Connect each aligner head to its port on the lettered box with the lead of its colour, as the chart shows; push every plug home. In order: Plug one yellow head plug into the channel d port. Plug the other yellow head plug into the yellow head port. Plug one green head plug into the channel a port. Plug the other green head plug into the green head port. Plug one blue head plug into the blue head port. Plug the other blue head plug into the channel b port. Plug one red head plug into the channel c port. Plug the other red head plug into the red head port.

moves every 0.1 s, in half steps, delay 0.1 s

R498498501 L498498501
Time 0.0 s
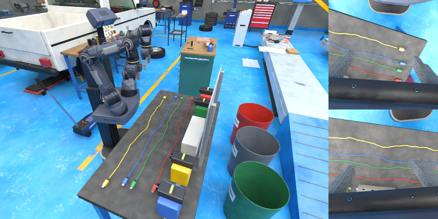C537 R460621470500600500516500599110e391588497 L472621537500600500517500599110e440588604

B500496498
B500487493
R497500499 L497500499 B500474487
B500461481
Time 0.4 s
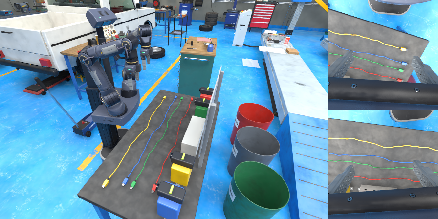C537 R458621466500600500518500598110e391588495 L471621533500600500518500598110e440588601

B500452477
B499444473
B499439470
B499438469
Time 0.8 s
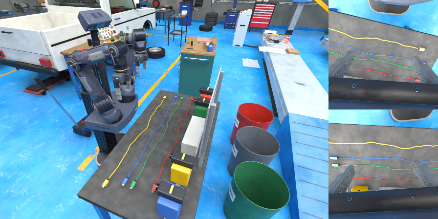C537 R447621440500600500525500597110e382588476 L465621506500600500525500597110e439588579

B499440470
B499445472
B500453476
B500463482
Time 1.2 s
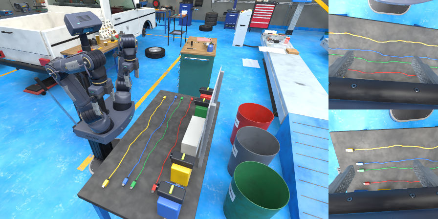C537 R430621410500600500534500594110e369588452 L454621475500600501534499594110e435588549

B500474487
B500487494
hold
hold
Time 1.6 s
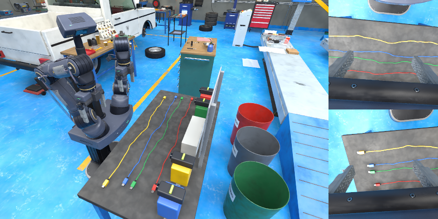C537 R424621401500600500537500593110e362588442 L449621464500600501537499593110e432588536

hold
hold
hold
hold
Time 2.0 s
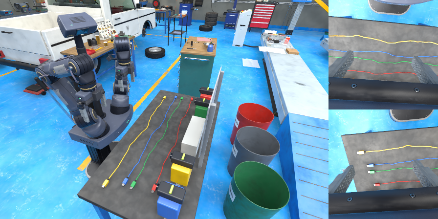C537 R424621401500600500537500593110e363588442 L450621464500600500537500593110e432588536

hold
R500494503 L500494503
R498480501e500482500 L498482501e500482500
R498466501e498464501 L498466501e500464500
R497454503e500456500 L497452503e500456500
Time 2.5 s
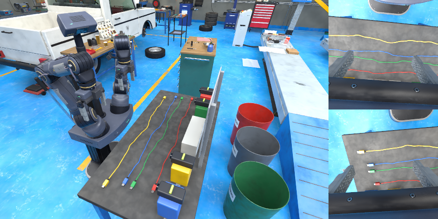C537 R424618401500600500537500593110e363587442 L450618464500600500537500593110e432587536

R498446504e502460496 L498446504e499460496
R500448503e502460496 L500450503e500460497
R498460501e500460500 L498462501e500460500
R498460501e500460500 L498460501e500460500
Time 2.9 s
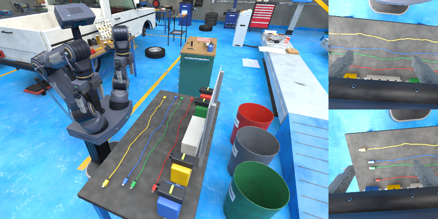C537 R424608401500600500536500593110e363578441 L450608464500600500537500593110e432577535

R498458504e500460500 L498458504e500460500
R498460504e500460500 L500460503e501460502
R498460504e500460500 L500460503e500460500
R498464501e500458503 L498464501e500458503
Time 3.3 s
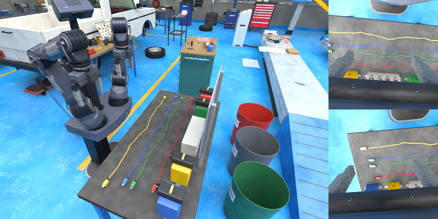C537 R424599401500600500536500593110e363569441 L450599464500600500537500593110e432569535

R498476501e498464507 L497478503e500464506
hold
hold
hold
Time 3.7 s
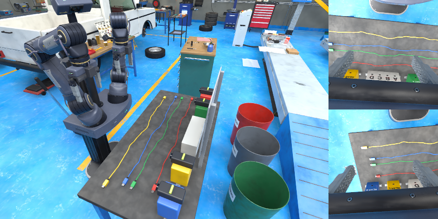C537 R424595401500600500537500593110e363562442 L450595464500600500537500593110e432562536

hold
hold
R502516499497508497487 L509516519499492496482
R505536493498516494466 L520536535498482494460
R506554492495524491500 L530552553496476493460
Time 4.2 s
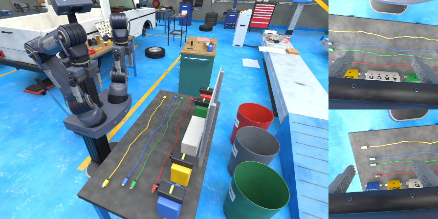C537 R424597400501600500539500592110e362562443 L450597465501600500534499594110e432562538

R508564488494530490460 L537562561496470490460
R509568487494532490463 L538566565497468487460
R510570484494532490460 L539568567498468486460
R510570484491532489470 L538568565500468487460
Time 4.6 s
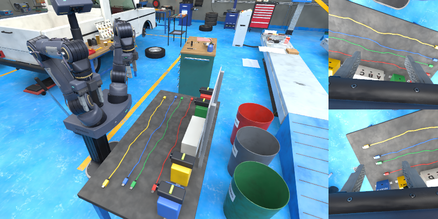C537 R426610398507600495557500582062e361562448 L458610478509600499514500599076e431561553

R510572484491532489483 L540570568500468487460
R508568482489532491500 L541566565499468487500
R508568482489532491500e513496512 L538566565502468487500
R507570483489532491500 L539568567502468487500
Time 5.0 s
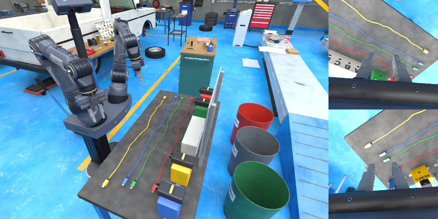C537 R429628393512598485577500563030e363561452 L468627494519598502486500599030e429563566

R507572483488532492500 L540570568502468487500
R508572482489532494500 L538568568505468488500
R507570481489532494500 L536566566505468488500
R506570479488532495500 L536568566505468488500
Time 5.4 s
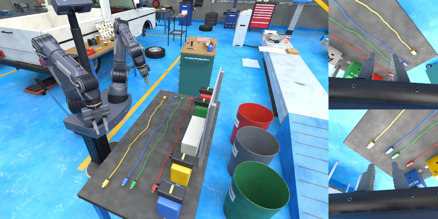C537 R431642389512596475589500545030e365561450 L476641507526596510465500594030e428564569

R506570482486532496500 L538568568506468489500
R506572482487532498500 L538568568506468489500
R504568483489530499500 L535564565506470489500
R503564485489530496500 L532562562508472491500
